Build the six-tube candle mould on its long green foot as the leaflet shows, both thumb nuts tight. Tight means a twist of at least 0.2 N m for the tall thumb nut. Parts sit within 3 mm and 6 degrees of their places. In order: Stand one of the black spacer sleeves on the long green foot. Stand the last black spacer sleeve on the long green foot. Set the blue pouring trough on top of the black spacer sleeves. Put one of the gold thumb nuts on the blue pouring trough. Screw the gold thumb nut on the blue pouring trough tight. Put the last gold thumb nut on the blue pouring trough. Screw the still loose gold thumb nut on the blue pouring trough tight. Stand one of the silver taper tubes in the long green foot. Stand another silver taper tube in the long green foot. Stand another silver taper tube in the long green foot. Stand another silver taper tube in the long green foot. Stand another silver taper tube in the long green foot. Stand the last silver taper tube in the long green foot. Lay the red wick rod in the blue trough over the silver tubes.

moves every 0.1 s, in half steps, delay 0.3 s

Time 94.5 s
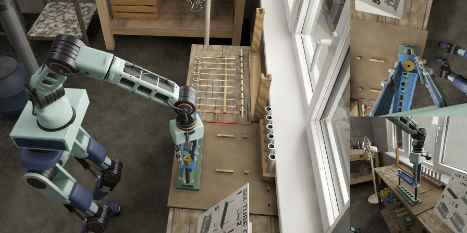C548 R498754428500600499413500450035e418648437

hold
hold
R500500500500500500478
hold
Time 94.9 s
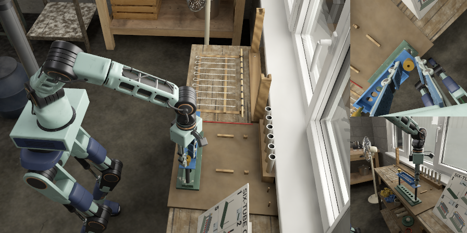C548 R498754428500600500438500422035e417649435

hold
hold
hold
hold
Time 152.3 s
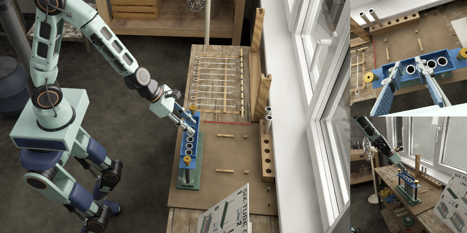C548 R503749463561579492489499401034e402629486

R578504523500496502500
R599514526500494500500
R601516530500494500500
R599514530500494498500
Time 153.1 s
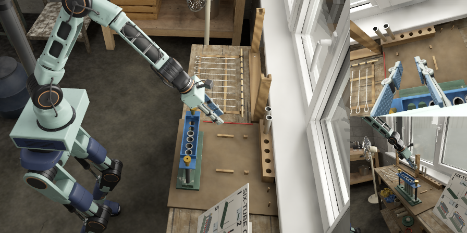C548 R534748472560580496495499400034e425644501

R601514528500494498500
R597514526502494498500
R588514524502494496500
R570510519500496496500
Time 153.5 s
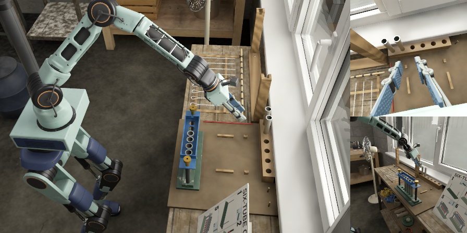C548 R555752479560580499499499400034e439660506

R550506515
R530502507502498498500
hold
hold
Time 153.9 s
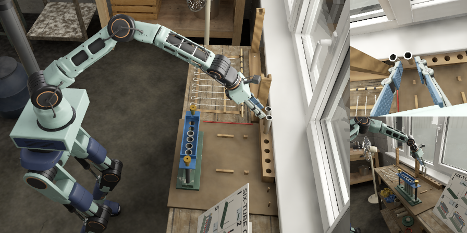C548 R572755484560580500503499400034e449674505

R500498500
hold
hold
R512516496
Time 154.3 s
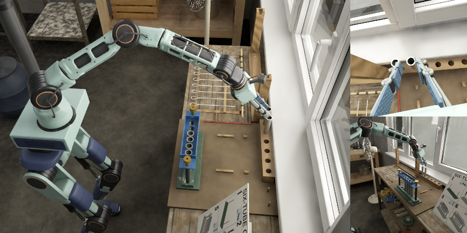C548 R575755484560580502503500400034e450676504

R524532494
R526540494
R522532498498500498500
R512516500
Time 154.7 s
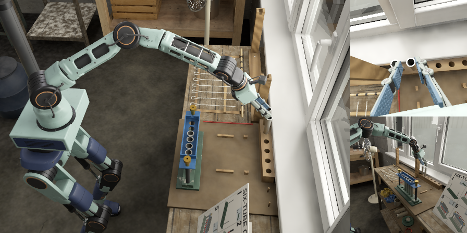C548 R577759484560580502503500400034e452679502

hold
hold
R500498500502500500485
hold
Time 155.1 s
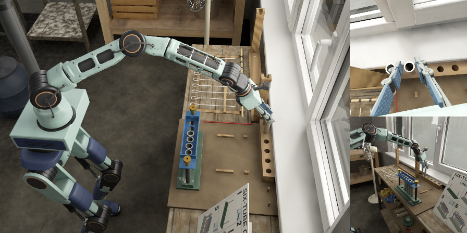C548 R580763483561580501503499400034e454684501

R500500500500500500500
hold
hold
R500500500500500500492
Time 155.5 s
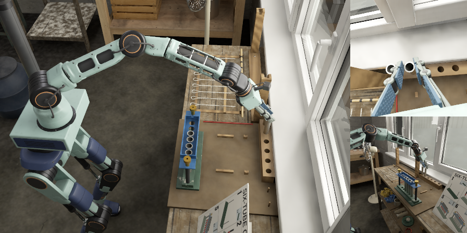C548 R580763483561580501503499400026e454684501

hold
hold
R500480500
R500456500
R500428500
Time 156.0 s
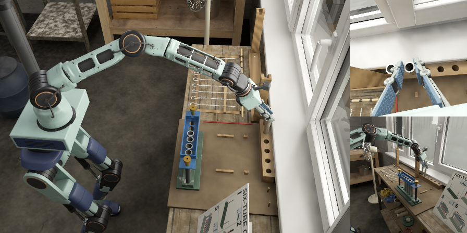C548 R580763483561580501503499400026e454684501

R496416500
R480408496
R460416493500502500500
R436432489500504500500e447424529
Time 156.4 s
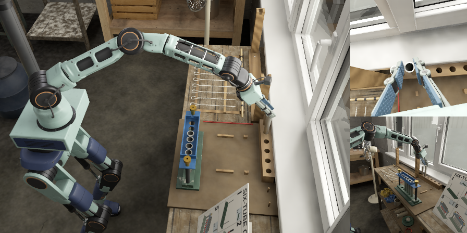C548 R580752483561579501503499400026e452678501

R416454486500506502500
R408466484500506502500
R406468482500504502500
R406468484498504502500
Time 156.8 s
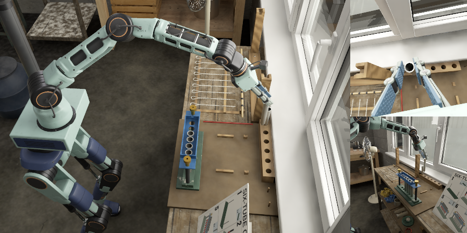C548 R569735481561579500501499400026e441662506

R406464484498506502500
R408462484500506504500
R408462484500506504500
R408466484
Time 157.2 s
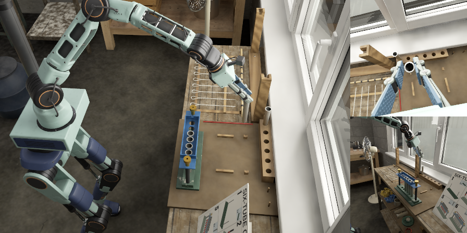C548 R546726478562579497497499400026e423645507

R406470484500504502500
R402478482500506502500
R404488482500506502500e412466478
R416498484500506502500e424476477
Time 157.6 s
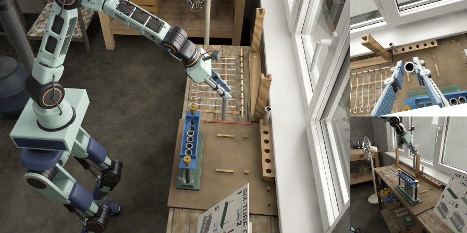C548 R528719474561579496494499400026e404633503

R428506487e438484483
R446514491498504504500e460492499
R466520495e482498506
R484518496e494500506
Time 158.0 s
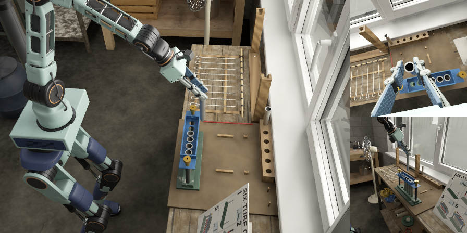C548 R509716471561579494490500400026e386627497

R494508496500500500500e500500502
Re500500502
R500500500
hold
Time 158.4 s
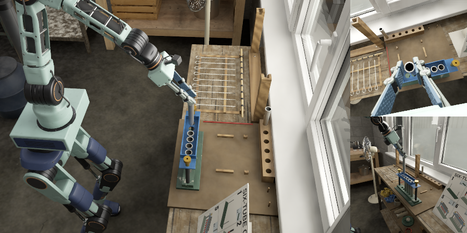C548 R502720470560580492489499401026e384626498

R502510502
R502526506
R502546506500500498500
R502560504
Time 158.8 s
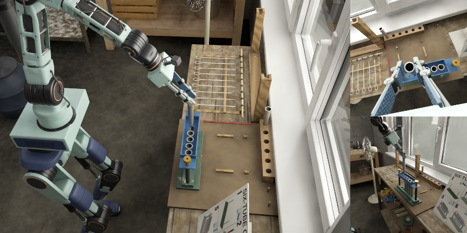C548 R502720470560580493489499401026e384627498

R500568502
R500570502
R500560500498500500500e538508485
R498540498e526506490
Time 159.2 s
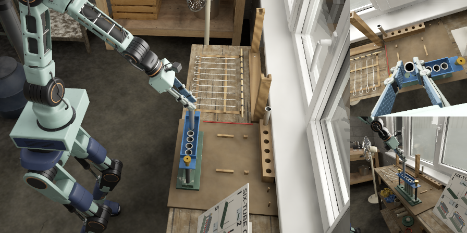C548 R503731471561579493489499401026e391627495

R498526500
R500522500
R500522500
R498522500e516504488
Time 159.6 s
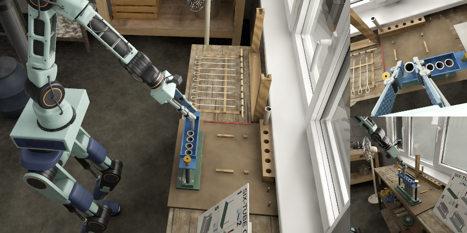C548 R503743471561579492489498401026e397628491

R496530500502500502500e522508508
R498542502e535518539
R502542500e539524557
R502532500498500498500e531522549
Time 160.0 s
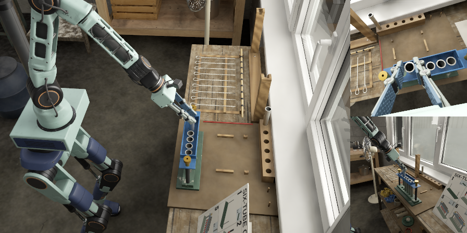C548 R502748471561579492489499401026e401629489

R500520498498502498509
hold
R500502500500500500500
hold
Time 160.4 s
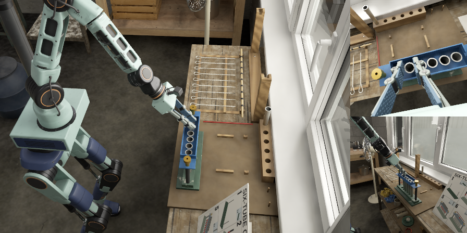C548 R503756471561579492489499401025e408634499

hold
hold
R500478502
R500460502
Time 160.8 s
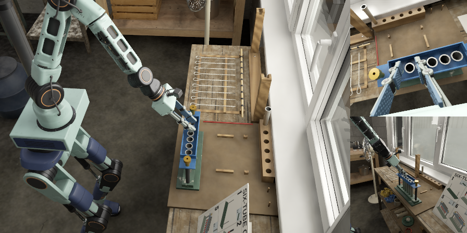C548 R503757471561579492489499401034e408634500

R504462502500498502500
R518468504500498500500
R528470505500498498500e492498498
R522474510
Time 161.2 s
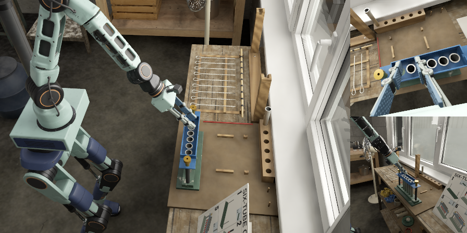C548 R503751471560580492489499401034e403630490

R520474510500498502504
R542486515500498500500
R576504525500494500500
R599516532500492500497
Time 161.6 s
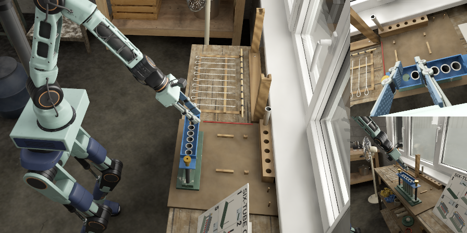C548 R508745473561579493491499400036e402630493

R601516534500492500500
R599514534502492498500
R601514536502492498500
R601514534500492498500
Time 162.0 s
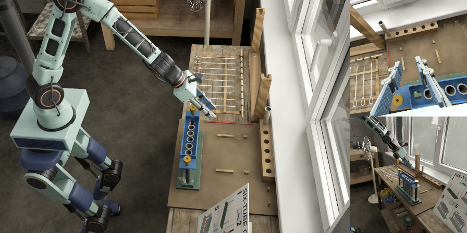C548 R527747479560580496495499400035e416639503

R601514536500492498500
R601514534502492496500
R603514534502492496500
R597514532502492498500
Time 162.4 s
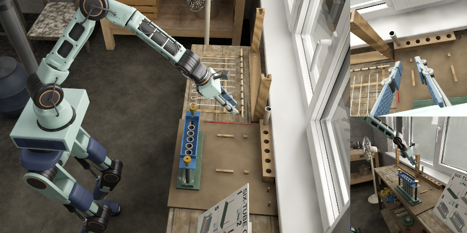C548 R548751487560580500501499400035e431653509

R589514530500492498500
R570510523500494496500
R550506517502496496500
R530500509
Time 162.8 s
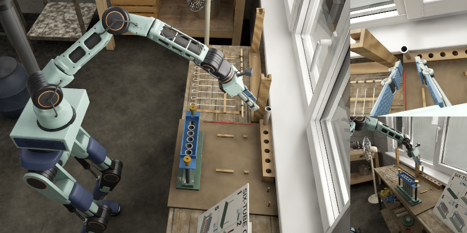C548 R569754494560580503507499400035e445671510

hold
R502498500
hold
R502502500
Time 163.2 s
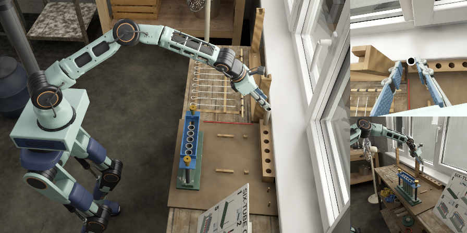C548 R576755496560580505509499400035e449678508

R508514498
R518530494
R526536494
R526534498
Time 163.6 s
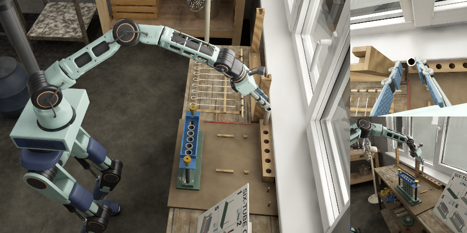C548 R577756496561579505509500400035e450678508

R516520500
R506508500
hold
R500498502500498500485
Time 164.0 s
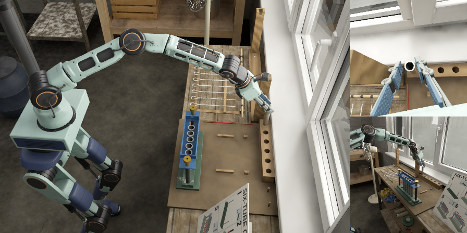C548 R581763495561579505509499400035e454686505

hold
R500500500500500500500
hold
hold
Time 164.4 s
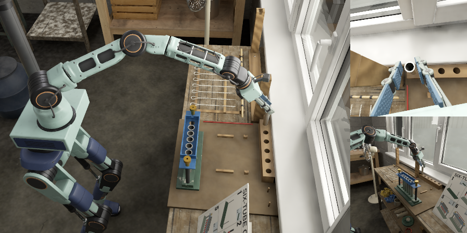C548 R582763495561579505510499400027e454687504

hold
R500480500500500500494
R500454500
R498426500
R496414498
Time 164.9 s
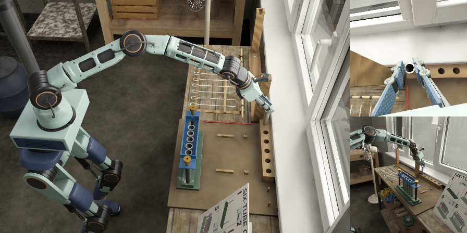C548 R581763495561579505509499400025e454686505

R480410494500502500500
R460416491
R434434485500504500500
R416454480500508502500e431416533
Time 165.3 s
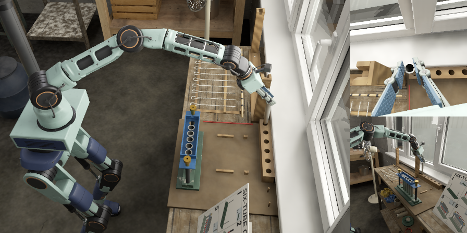C548 R581746495561579505509499400025e450677505

R406466478500508502500
R404468478500508502500
R406466478498508502500
R408464478498508504500
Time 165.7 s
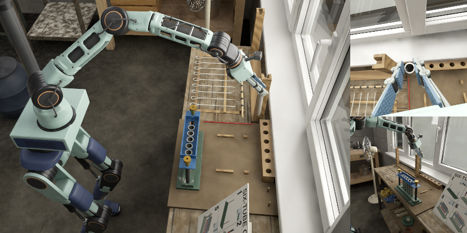C548 R563732491562578503505500400025e436658510

R408462480500506504500
R408462478500506502500
R406464476500508502500
R404470478500508502500
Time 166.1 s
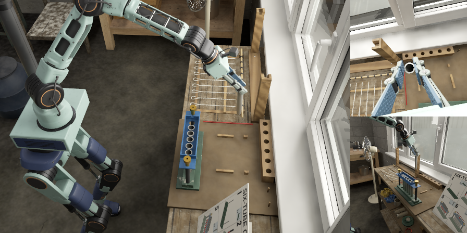C548 R545725487562579499500499400025e418643510

R404478478498508502500
R404488478498508502500e414468486
R410498480500508504500e424480497
R420508482500506504500e436492513
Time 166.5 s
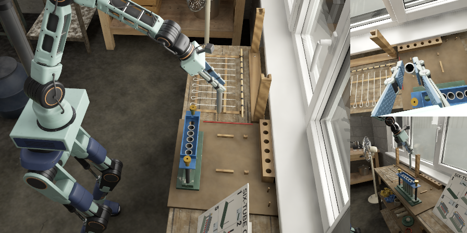C548 R524717482562578497495500400025e398632505

R446516485500504502500e462500521
R472520493498504500500e486502514
R490514494e496502506
Re500502504
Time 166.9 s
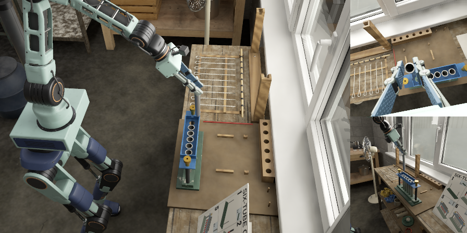C548 R505717478561579494490500400025e384629505

R500500500
hold
R500502502
R502516504
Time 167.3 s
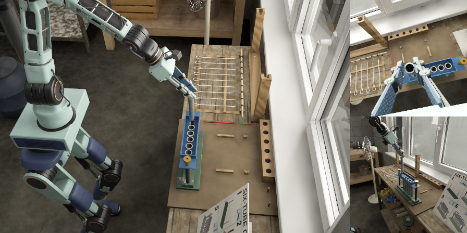C548 R503720477561579492489499401025e384629506

R504532506
R504548506
R502560504
R500568500
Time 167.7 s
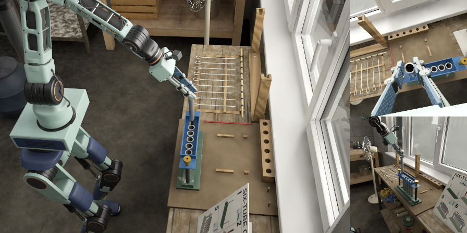C548 R503722478561579492489499401025e386629506

R500568500
R500554500
R498540500
R498536500
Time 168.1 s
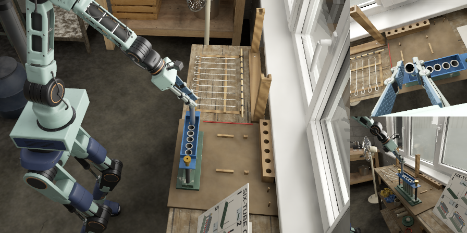C548 R504736478561579492489499401025e394629501

R498534498
R498530498e523498446
R498522500e519500446
R500518500e517500456
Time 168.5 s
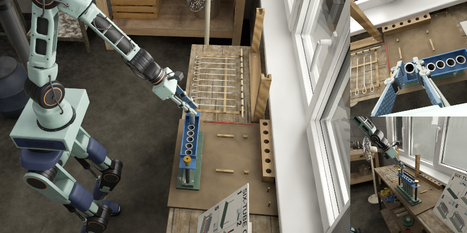C548 R504746478561579492489499401025e400629492

R500516500e515502464
R500520500e517506472
R500522502498500500514e518508478
R500514502498500500509e512506486
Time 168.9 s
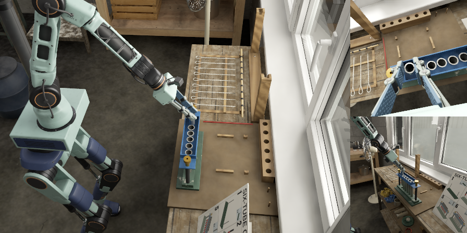C548 R504751478561579493489500401025e404629483

R500504500e504500494
Re500498500
hold
hold
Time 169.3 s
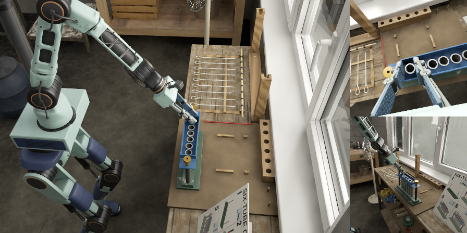C548 R504755478561579492489499401034e406630479

hold
R500484500
R500470500e473490533
R498470502e473492545
